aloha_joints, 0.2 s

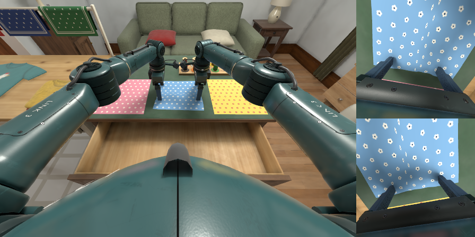R joints 81 0 -86 24 84 -83 -65, 635 -103 799, -1 1 -100, 100 -2 -1, 110. L joints 82 -3 -89 20 86 -83 -67, 635 90 798, 0 0 -100, -100 1 0, 110. Torso joints 316. Base. Head 0 52. Camera 105 0 1237, 61 0 -79, 0 -100 0
[1.423, -0.060, -1.558, 0.347, 1.500, -1.443, -1.171, 1.00, 1.414, 0.003, -1.504, 0.425, 1.461, -1.456, -1.133, 1.00, 0.316, 0.000, 0.000, 0.000, -0.001, 0.908]

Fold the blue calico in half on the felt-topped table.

[1.440, -0.049, -1.556, 0.377, 1.495, -1.464, -1.151, 1.00, 1.428, 0.016, -1.498, 0.454, 1.459, -1.475, -1.117, 1.00, 0.317, 0.000, 0.000, 0.000, -0.001, 0.908]
